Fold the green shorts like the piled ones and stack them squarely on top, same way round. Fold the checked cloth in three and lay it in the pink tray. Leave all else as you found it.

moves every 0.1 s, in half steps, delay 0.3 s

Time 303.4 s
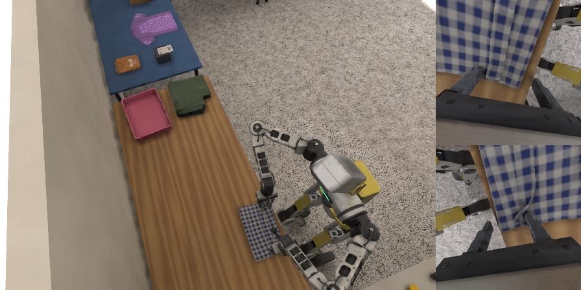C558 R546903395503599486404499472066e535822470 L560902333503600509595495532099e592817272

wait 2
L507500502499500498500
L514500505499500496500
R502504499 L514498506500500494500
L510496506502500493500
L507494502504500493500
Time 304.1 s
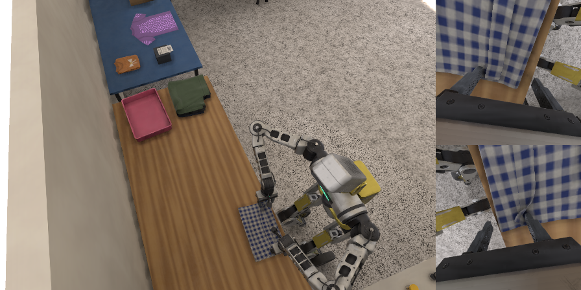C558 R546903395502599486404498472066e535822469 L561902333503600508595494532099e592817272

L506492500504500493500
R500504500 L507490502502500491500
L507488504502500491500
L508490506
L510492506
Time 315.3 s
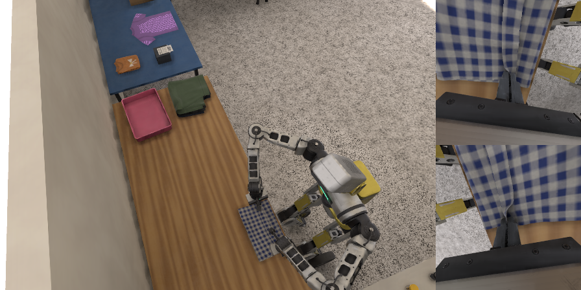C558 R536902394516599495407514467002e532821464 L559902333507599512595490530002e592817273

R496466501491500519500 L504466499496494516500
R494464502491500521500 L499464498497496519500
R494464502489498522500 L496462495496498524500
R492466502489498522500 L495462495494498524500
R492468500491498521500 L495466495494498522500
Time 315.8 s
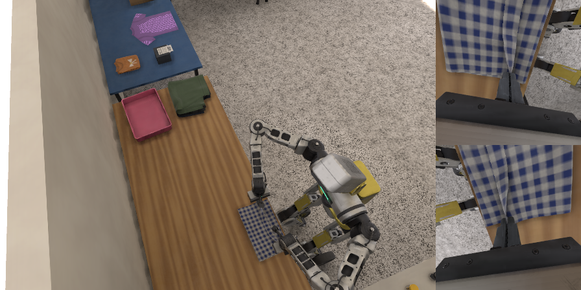C558 R535896395505599489406501467002e535818469 L560896333498600509594499533001e595812271

R492472500493498519500 L495470495495500520500
R494478500494500516500 L496476495496500516500
R496488501496500509500 L498486499498500509500
hold
hold
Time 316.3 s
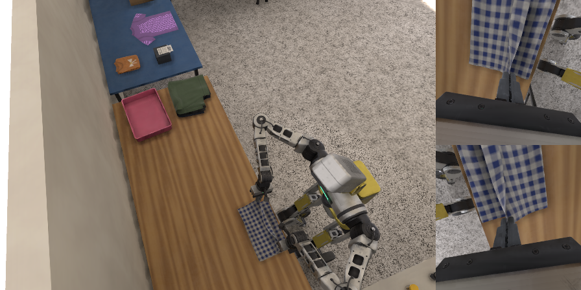C558 R533887395486597480408480466002e539815475 L559887332477597505592520534001e600808268

hold
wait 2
R499498502 L501498496
R495498505502500501500 L502496491498498501500
R494496508 L503496489496498501500
R494496508502500501500 L503496489
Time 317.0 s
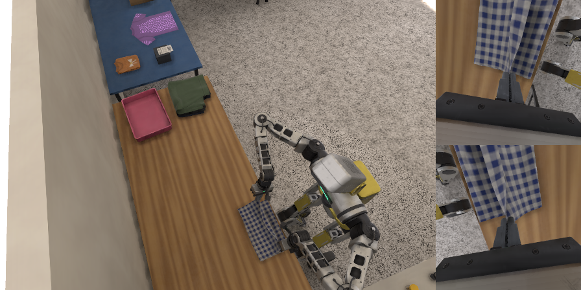C558 R533886395482596479409476467002e540815477 L559885332473596504591524534001e601807268

R494496508502500501500 L501496489498500499500
R494496508504502501500 L501496489
L500498494498498499500
L503500495
R497502505502500501500
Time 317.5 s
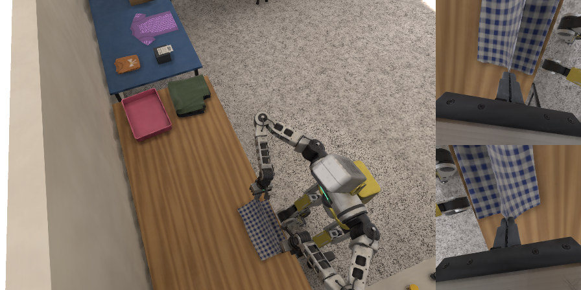C558 R531885397482596480409476466002e540814477 L559884329473596503591524534001e603806267

hold
R499502504
R504510505 L504508499498500501500e495496504
R509518504501500502500 L509516504
R511524503 L514522506496500501500
R514526505499500504500 L517524508497502503500
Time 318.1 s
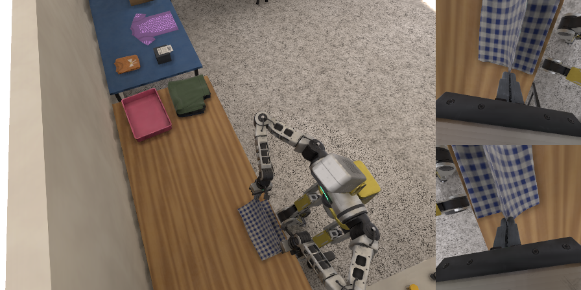C558 R531884397481596481409476466002e540814477 L559883329473596502591524534001e604806267

R516526504497500505500 L517524508498502507500
R518528505496500507500 L519526509498500509500
R518528505494500510500 L517526510498500509500
R516528506494500510500e503518503 L517526508498500509500
R514528505e499514504 L516524506498500507500
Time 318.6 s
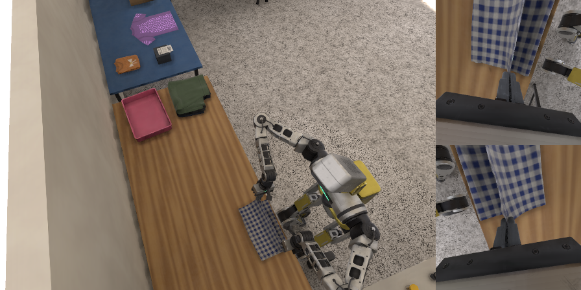C558 R534890397479596480410473466002e540817477 L562889331471596501590527533001e601808268

R513526503497500505500e498514501 L514522506500500506500
R511524501 L510520508
R511520501 L508518506
R504510501 L503508503
hold
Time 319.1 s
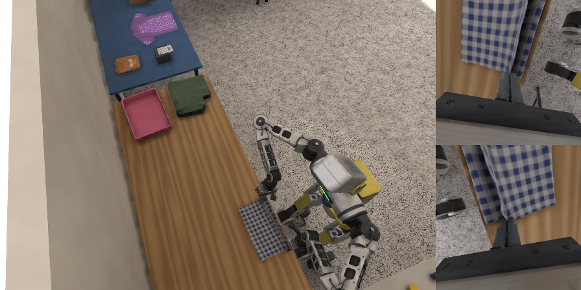C558 R538898398473593476412466467002e540822478 L567895333464593500588534533001e598815268

R500502500
hold
hold
R500500500500500500514 L500500500500502500514
hold
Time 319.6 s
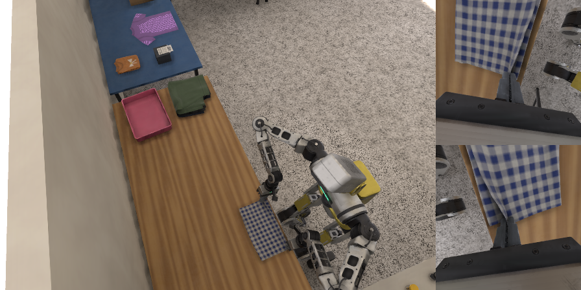C558 R540900399472593476412465467002e540824478 L568898334464593500588534533001e597817269

L500500500500500500500
hold
R500498500501500498500 L500498500
R504488499502500491500 L501492502502500493500
R508478498504500484500 L504482505506500486500
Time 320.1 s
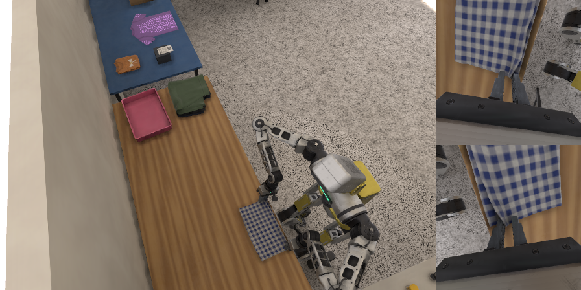C558 R540901399472593476412465467016e540824478 L568898334464593500588534532015e597817268

R512474497507500479500 L504478507509500479500e506462500
R515474496510498475500 L505478509510500476500e505464503
R516474498510500475500 L503480510510500475500
R516478498510500475500 L503482510510500475500
R515482496508500477500 L503484510510500476500
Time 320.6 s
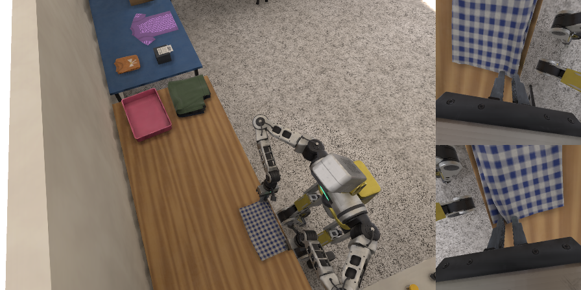C558 R542896398484597480409478466016e539820477 L568894335475597505591522534015e599813268

R514486496507500479500 L504490507509500481500
R508492498 L503494503505500488500
hold
hold
hold
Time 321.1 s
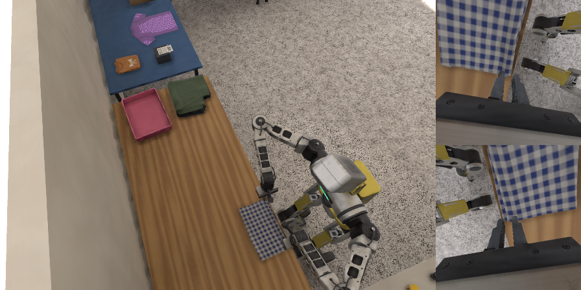C558 R546891397505599487406500465016e538816474 L569890337495599513594501535015e599809269

hold
R500500500500500500534 L500502500500500500534
hold
hold
hold
R500502500
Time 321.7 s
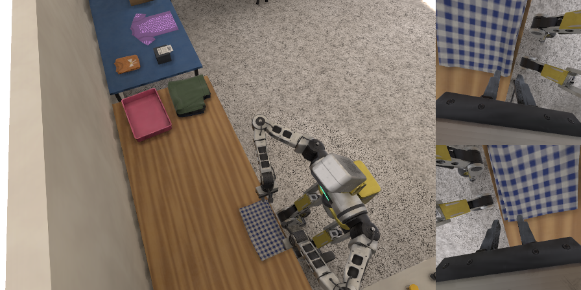C558 R546891397505599487406500465048e538816473 L569890337495599513594500535046e599809269

R502510501 L500510500
R502518501502500499500 L501520502498500501500
R504524501 L501526502498498499500
R504528501502500499500 L499530502
R504530501 L501532502499498498500
R504530501501500498500 L501532502
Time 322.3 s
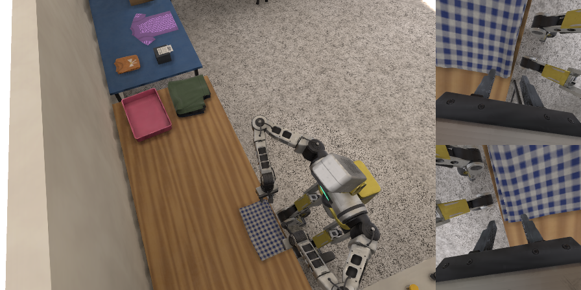C558 R546894397505599488406501465050e537816473 L569893338495599512594500535049e598810269

R504526501 L501528502
R502520499502500499500 L501522502
R500512500 L501512502499498498500
hold
L500500500500500500500
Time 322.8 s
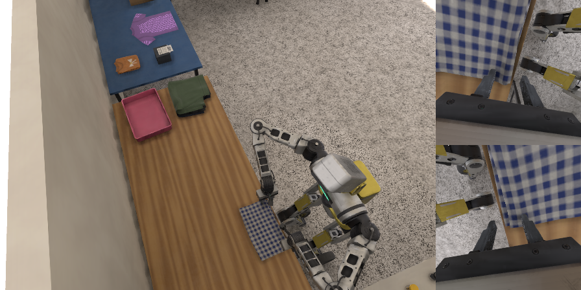C558 R547901398506599489406502465050e536820471 L569901338497599512593499536049e595815271

hold
hold
R500502500 L500502500
R502504499 L501504502
R502506499 L501506502
L500504500
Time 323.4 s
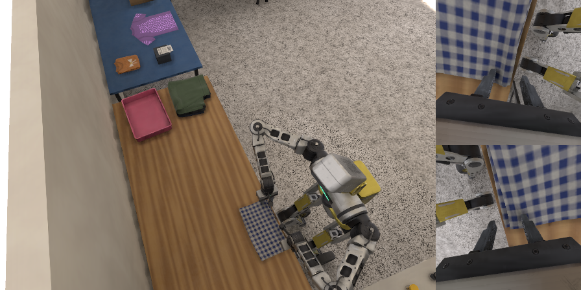C558 R547902398506599490406502465050e535821470 L569902338497599512593498537049e594816271

R500504500 L500504500
R500506500
hold
hold
L500502500
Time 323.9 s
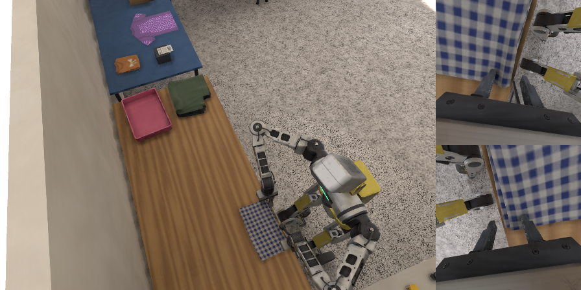C558 R547903398506599490406502465050e535822470 L570903339497599512593498536049e594816271

R500504500
L500502500
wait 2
R500504500499500498494 L500502500500500500494
R498504499 L498502499
R498504499499500498494 L496502499500500500494
R496504499 L493500498500500500494
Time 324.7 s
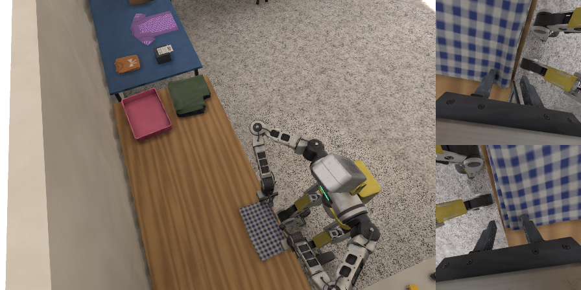C558 R547903398506599489406502465049e535822470 L570903339497599512593499537049e593817271

R495504497502500499494 L493500498500500500494
R493504498 L493502496500500500494
R493504498499500498494 L493502498499500498494
R491504498 L493500498499500498494
R493504498500500500494 L493502498500500500494
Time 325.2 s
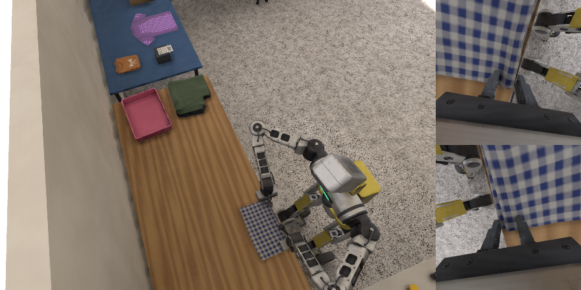C558 R546903397506599490406502465032e535822469 L568903338496599512593499536031e593817271

R493504496 L493504496500500500494
R493506498500500500494 L493504496500500500494
R493506498 L491504498500500500494
R493506498499500498495 L493504498500500500494
R491506496 L493504498500500500495
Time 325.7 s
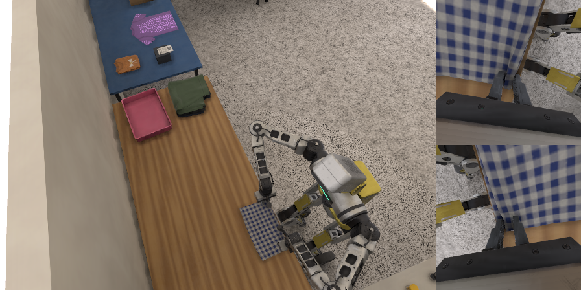C558 R544903396505599489406501465014e535822469 L567903337497599511593499536017e593817272

R493506498502500499497 L493504498
R495506497 L495504497500500500497
R496506499500500500497 L495504497
hold
R498504501
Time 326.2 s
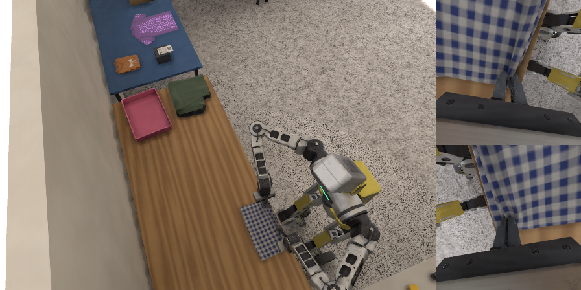C558 R543903396506599490406502465003e534822468 L565903337497599511593499536009e593817272

R498504501500502500504 L498504499500500500497
hold
L500504500500500500497
hold
hold
hold
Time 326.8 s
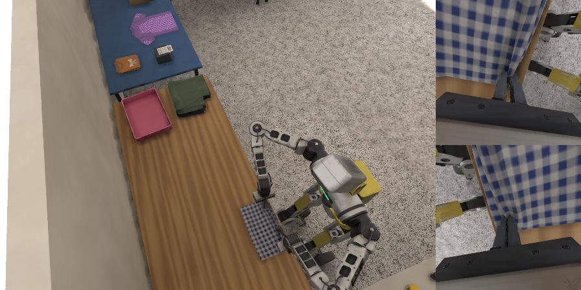C558 R543903395506599489406502465002e534822468 L565903337497599511593499536008e593817272

hold
R496498499
R493490498
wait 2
R500500500
hold
R500500500500500500540
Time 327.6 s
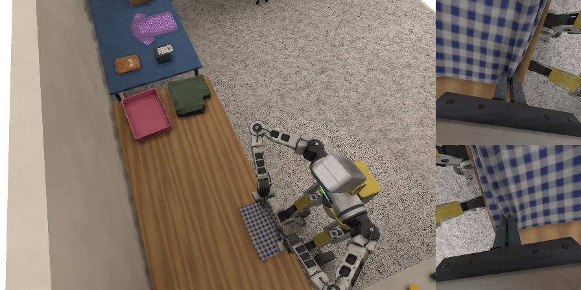C558 R542902395506599489406502465002e534821468 L565903337497599511593499536008e593817272

R500500500500500500540
R500500500500500500532
hold
R500500500
R507498502503500503500
R514496505504500507500
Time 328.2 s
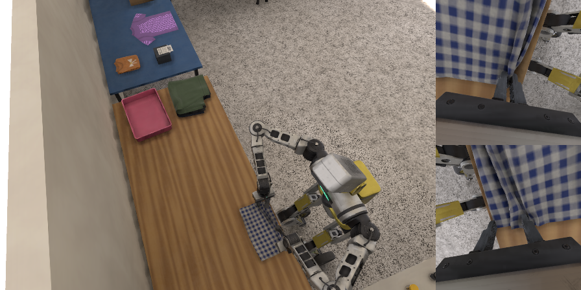C558 R542902395506599489406502465049e534821468 L565903337497599511593499536008e593817272

R518496505502498508500
R518498505502498508500
R514504505506500509500
R511508501506500509500
R506506500504500505500
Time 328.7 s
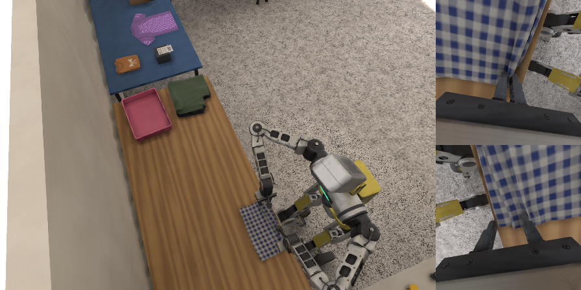C558 R544901396502600491406498465049e534820468 L565903337497599511593499536008e593817272

hold
hold
hold
R495504497501500502500
R490508494501502504500
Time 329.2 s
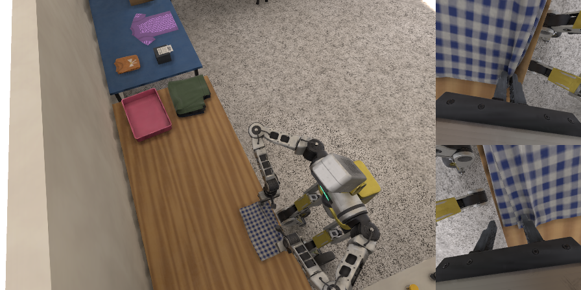C558 R547902397496600494407494465049e533821465 L565903337497599511593499536008e593817272

R490510494
R493510498
R498508499
R499506498
hold
hold
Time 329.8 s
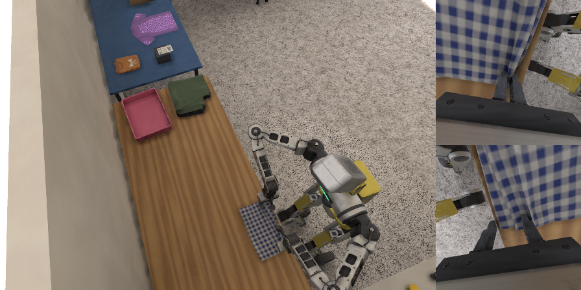C558 R545904396494600495406493466049e532822464 L565903337497599511593499536008e593817272

R500504500
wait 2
R502504499
R504504501
R509504502
R512504505
R512504505
R512504505
R512504505
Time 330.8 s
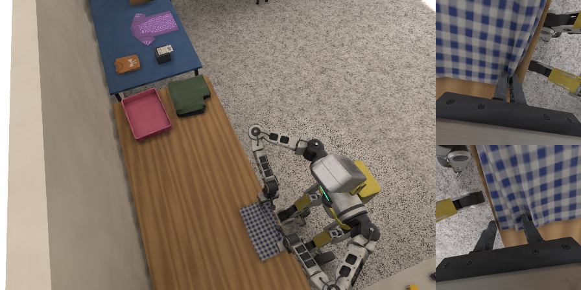C558 R546904396494600495406493466049e532822463 L565903337497599511593499536008e593817272

R510506506
R509506504
R507504504
hold
hold
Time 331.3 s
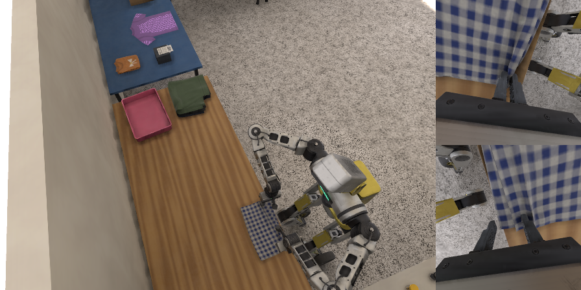C558 R548904397494600494406492466050e533822464 L565903337496599511593499536008e593817272

hold
R501504502499500498494
hold
R500504500501500498494
R500506500502500499494
R498506501
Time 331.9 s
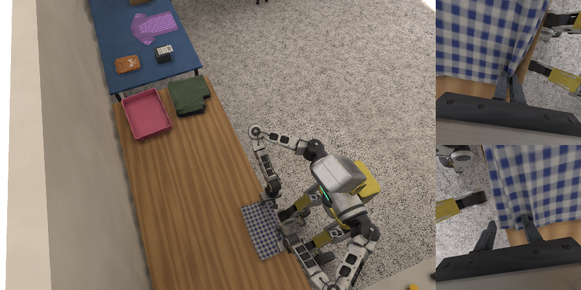C558 R549904397494600494406492466049e533823464 L565903337496599511593499536008e593817272

R501504502501500498494
R498504501
R501506502499500498494
hold
R502506501501500498494
